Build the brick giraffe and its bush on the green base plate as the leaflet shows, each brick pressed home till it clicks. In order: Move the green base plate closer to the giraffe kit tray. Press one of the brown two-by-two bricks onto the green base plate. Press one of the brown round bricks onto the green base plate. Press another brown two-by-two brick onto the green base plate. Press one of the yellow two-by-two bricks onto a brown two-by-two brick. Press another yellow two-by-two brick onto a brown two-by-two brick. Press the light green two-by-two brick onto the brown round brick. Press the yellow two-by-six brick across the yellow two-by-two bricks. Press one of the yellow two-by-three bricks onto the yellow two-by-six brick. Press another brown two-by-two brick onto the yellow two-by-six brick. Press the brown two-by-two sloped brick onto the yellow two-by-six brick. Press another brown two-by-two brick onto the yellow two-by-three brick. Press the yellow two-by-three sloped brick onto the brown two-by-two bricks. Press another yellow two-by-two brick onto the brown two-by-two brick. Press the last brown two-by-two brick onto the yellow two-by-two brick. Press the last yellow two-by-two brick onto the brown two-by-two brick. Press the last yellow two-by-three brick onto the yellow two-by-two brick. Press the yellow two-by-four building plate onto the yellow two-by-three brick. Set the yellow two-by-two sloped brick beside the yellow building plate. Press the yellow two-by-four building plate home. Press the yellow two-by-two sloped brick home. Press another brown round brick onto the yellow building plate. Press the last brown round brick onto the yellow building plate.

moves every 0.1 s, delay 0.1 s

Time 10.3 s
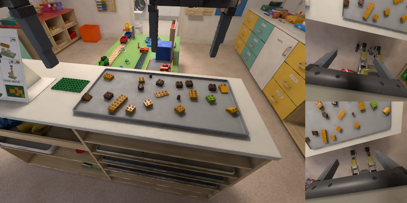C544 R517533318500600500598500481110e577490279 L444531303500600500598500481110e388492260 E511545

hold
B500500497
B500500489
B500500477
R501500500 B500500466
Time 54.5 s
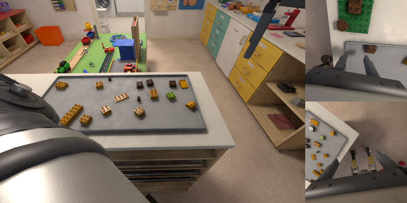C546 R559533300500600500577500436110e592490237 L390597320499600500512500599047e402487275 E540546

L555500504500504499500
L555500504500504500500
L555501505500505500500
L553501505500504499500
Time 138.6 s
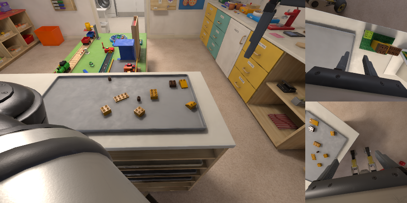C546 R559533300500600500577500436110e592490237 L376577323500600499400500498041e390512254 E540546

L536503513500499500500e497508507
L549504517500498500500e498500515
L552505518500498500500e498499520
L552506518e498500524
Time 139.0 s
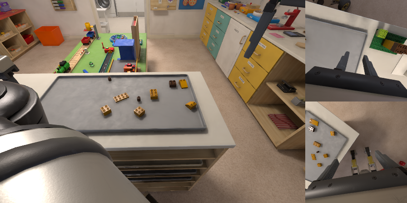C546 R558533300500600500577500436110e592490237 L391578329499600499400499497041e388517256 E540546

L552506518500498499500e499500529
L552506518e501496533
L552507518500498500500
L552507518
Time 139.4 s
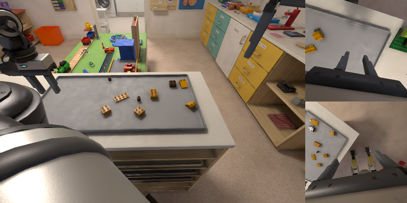C546 R558533300500600500577500436110e592490237 L414581337500600499400500494041e388517269 E540546

L552506518500498499500
L551506518
L551507518501499500500
L552507518501498500500
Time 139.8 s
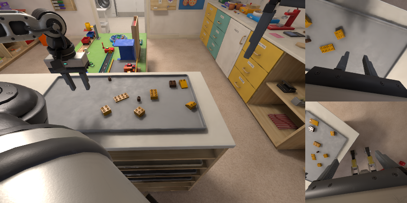C546 R558533300500600500577500436110e592490237 L437584346500600499400500492041e391519288 E540546

L552506518
L551506519500498500500
L551506518500498500500
L551507518
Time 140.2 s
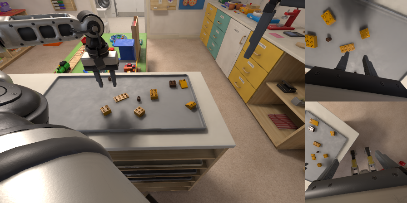C546 R559533300500600500577500436110e592490237 L460587354499600499401499489041e400527309 E540546

L552507518500499499500
L552506518500498499500e541518534
L552506518501498500500
L552506519
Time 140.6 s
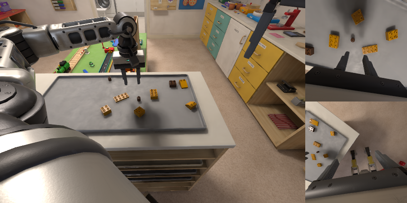C546 R559533300500600500577500436110e592490237 L483589362500600499401500487041e417537326 E540546

L551507518500499500500
L551506518500498500500
L552506518501498500500
L552507518
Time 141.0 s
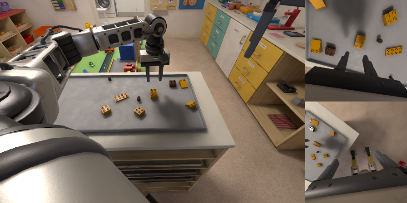C546 R558533300500600500577500436110e592490237 L505592370499600499401499484041e439542337 E540546

L552507518501499499500
L550507518501498499500
L549506518
L540508514
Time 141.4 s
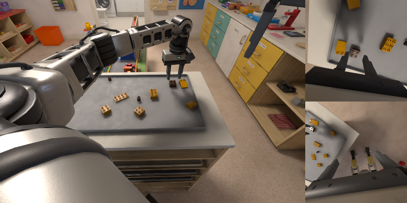C546 R558533300500600500577500436110e592490237 L528595378500600499402500482041e464544340 E540546

L528511510501499500500
L515510507
hold
hold
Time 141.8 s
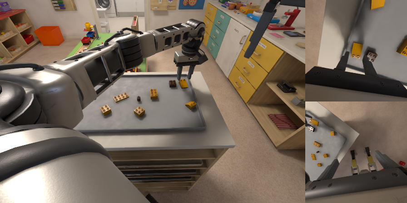C546 R558533300500600500577500436110e592490237 L539599382499600500402499481041e483543336 E540546

hold
L500502500
L499508500
L499514500
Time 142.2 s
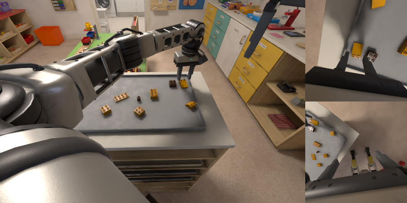C546 R558533300500600500577500436110e592490237 L539600382500600500402500481041e483544337 E540546

L499516501
L499514500
L500508500
L500502500
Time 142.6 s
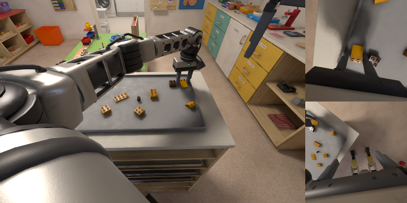C546 R558533300500600500577500436110e592490237 L538606382500600500402500481041e483546336 E540546

hold
hold
L500500500500499500460
hold
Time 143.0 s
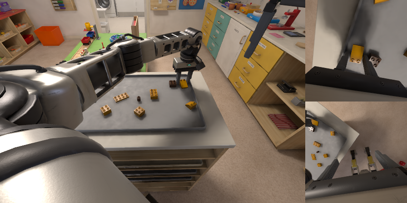C546 R559533300500600500577500436110e592490237 L538606382500600500402500481036e483547336 E540546

hold
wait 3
L500487500
L497475499500501500500
L483473495500505500500
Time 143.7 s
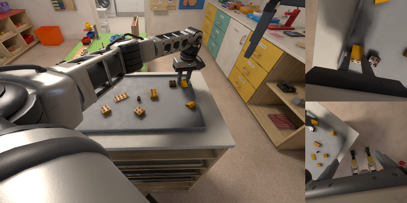C546 R559533300500600500577500436110e592490237 L538604382500600500402500480030e483546336 E540546

L467479489499508500500
L456485485499511500500
L451491483499513500500
L449494483499514500500
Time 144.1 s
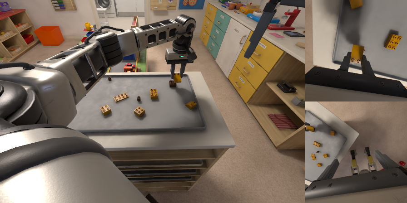C546 R559533300500600500577500436110e592490237 L526594378500600501400500491030e465544340 E540546

L449495483499513500500
L448495482499513500500
L448494482499514500500
L449494483499514500500
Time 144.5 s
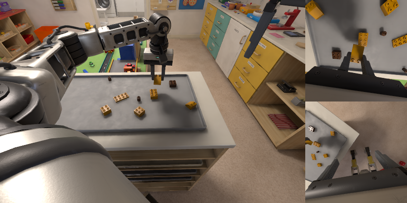C546 R559533300500600500577500436110e592490237 L504591370500600500401500511030e440542337 E540546

L449494483500514501500
L449494483500514501500
L449494483499514500500
L449494483499513500500
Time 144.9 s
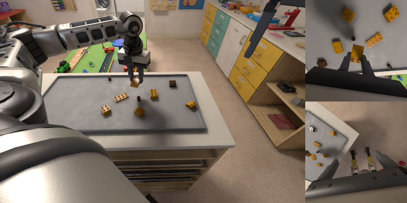C546 R559533300500600500577500436110e592490237 L481589362500600501405500532030e418537327 E540546

L450494483499513500500
L450494483500514500500
L449494483500514500500e469482458
L450493483500513500500e474485457
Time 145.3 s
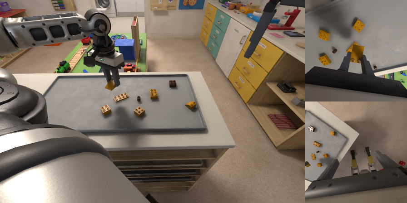C546 R559533300500600500577500436110e592490237 L459586355500600500414500551030e402528311 E540546

L450494483500513500500
L450494483499514501500
L449494483499514501500
L449494483500513500500
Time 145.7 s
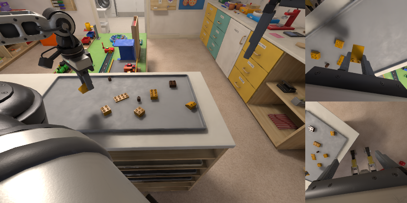C546 R558533300500600500577500436110e592490237 L437583347500600500426500568030e392522291 E540546

L450494483500513500500e492494458
L450493484500514501500e495498463
L449494484500514501500e497499465
L450494483500514500500e499499468
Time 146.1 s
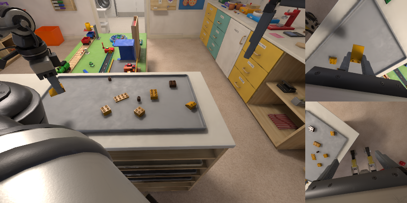C546 R559533300500600500577500436110e592490237 L415580339500600500441500581030e388518272 E540546

L450494483500514500500e500501471
L450494483500514501500
L449494483499514501500
L449494484499514500500
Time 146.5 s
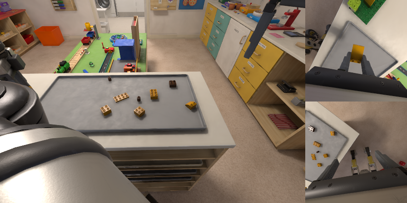C546 R559533300500600500577500436110e592490237 L392578332500600501459500591030e388519259 E540546

L450495484500514500500
L450497483500514501500e500506492
L450497483500514501500
L450498483500513501500
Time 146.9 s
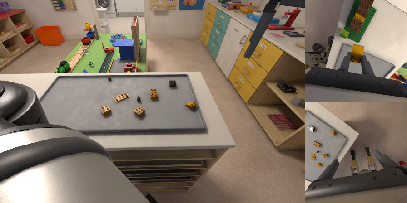C546 R558533300500600500577500436110e592490237 L370576324501600500479500598030e388520254 E540546

L452500484500513500500
L462505487500511500500
L474509492500507501500
L487508497
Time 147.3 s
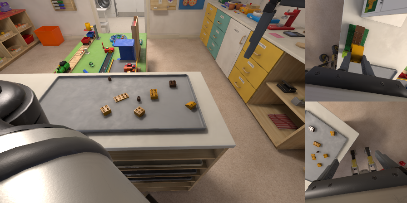C546 R559533300500600500577500436110e592490237 L350576317501600500497500600030e388522255 E540546

L496504499
L499502500
hold
L500501501500501500500
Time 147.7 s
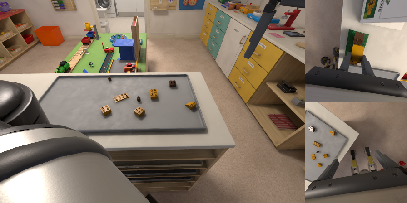C546 R559533300500600500577500436110e592490237 L346578316500600500500500600030e388523256 E540546

hold
hold
hold
L500503499
L500505499500499500500
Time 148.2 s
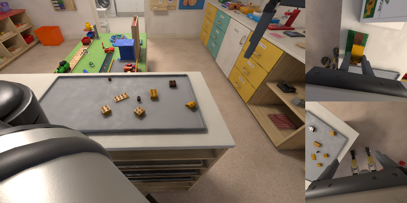C546 R559533300500600500577500436110e592490237 L346579316500600500501500600030e388523257 E540546

L500507499
L500508500
L500508500
L501507500
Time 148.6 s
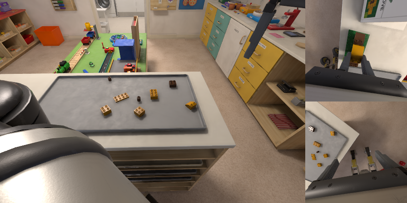C546 R558533300500600500577500436110e592490237 L346582316500600500500500600030e388524256 E540546

L501506500
L501505500
L501505500e499507500
L500504500e500505499
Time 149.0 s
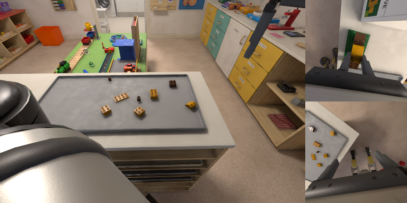C546 R558533300500600500577500436110e592490237 L347584316500600500500500600030e388525256 E540546

L500503500e500501500
L500505500e500502500
L500512500
L500520500
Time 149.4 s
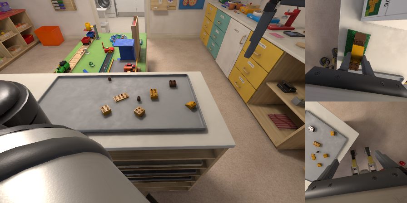C546 R559533300500600500577500436110e592490237 L347586316500600500500500600030e387526256 E540546

L500519500
L500518500
L500510500
L500502500
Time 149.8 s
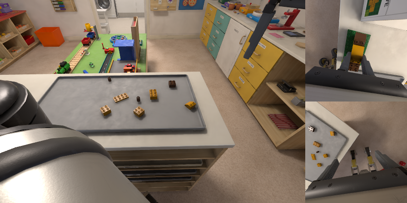C545 R558533300499600500577501436110e591490238 L346587316499600501500499600030e386527257 E540546

L500501500
hold
hold
hold
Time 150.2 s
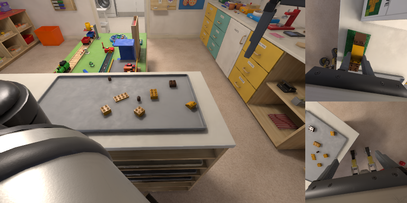C546 R559533300500600500577500436110e592490237 L347586316500600500500500600030e387526256 E540546

L500500500500500499514
hold
hold
hold
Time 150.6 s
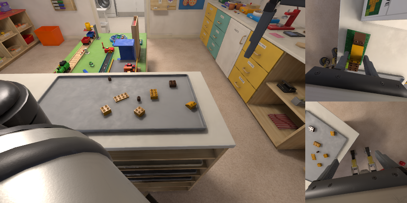C546 R558533300500600500577500436110e592490237 L347587316500600500500500600044e387526256 E540546

L500498500
L500487500
L503476500
L520477503500497500503
L538485507500493500500e503492487
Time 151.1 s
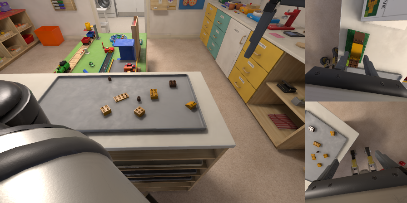C546 R559533300500600500577500436110e592490237 L347581316500600500500500600044e388524256 E540546

L549493509499491500500e503496487
L553500510500491500500
L554505511500490500500
L554507510500490499500
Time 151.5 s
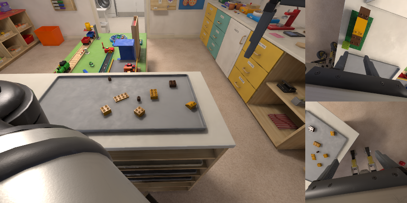C546 R559533300500600500577500436110e592490237 L367577319500600500488500599047e389521251 E540546

L554509510500490499500e499500504
L554511510500490499500e498502509
L554512511500490499500e497502513
L553513510500490500500
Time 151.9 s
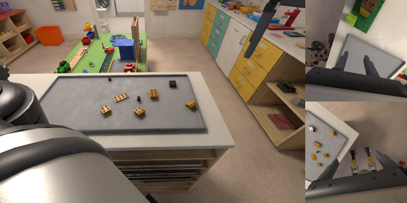C546 R558533300500600500577500436110e592490237 L391581324500600500473500596047e389520252 E540546

L553513510500490500500
L553513510500490499500
L553513510500490499500e499504535
L553513510500490500500e500506539
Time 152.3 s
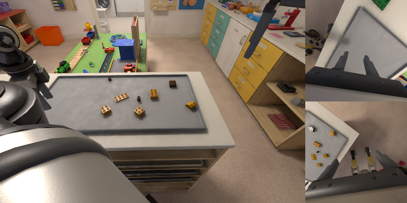C546 R558533300500600500577500436110e592490237 L414587329500600500459500591047e388520263 E540546

L553513510500490500500e503507544
L552512510500490499500e507509547
L551512510500490499500e511510549
L548513509501490500500e515511548
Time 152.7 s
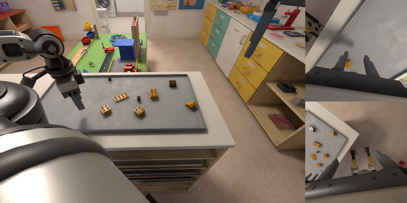C546 R559533300500600500577500436110e592490237 L437592333500600499446500584047e389523282 E540546

L536514506501493500500
L523513504500496499500
L510508502
L502503501500499500500
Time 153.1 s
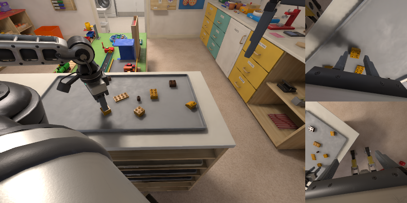C546 R559532300500600500577500436110e592490237 L454598336500600500438500578047e394526299 E540546

hold
hold
hold
hold
L500507500
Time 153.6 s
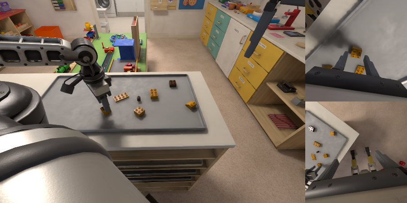C546 R558532300500600500577500436110e592490237 L454599337500600500437500578047e395527300 E540546

L500515500
L499516500
L499513500
L500507499
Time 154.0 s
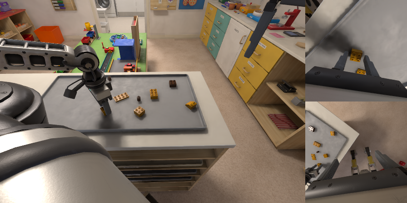C546 R558532300500600500577500436110e592490237 L454604337500600500437500578047e395527301 E540546

hold
L500500500
L500500500500500500460
L500500500500500500460
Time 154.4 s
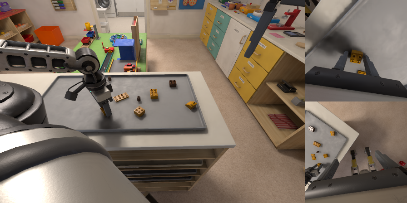C546 R558532300500600500577500436110e592490237 L454606337500600500437500578047e396527301 E540546

L500500500500500500460
L500500500500500500490
L500500500500500500490
L500500500500500500490
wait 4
L500488500
L498476500
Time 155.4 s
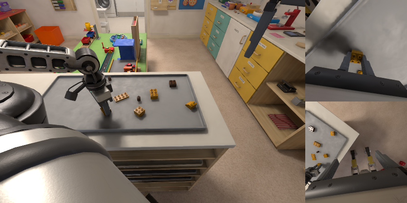C546 R559532300500600500577500436110e592490237 L454606337500600500437500578030e396527301 E540546

L485472497500503500500
L471473494500506500500e485494465
L460478492500508500500
L454484490500509500500
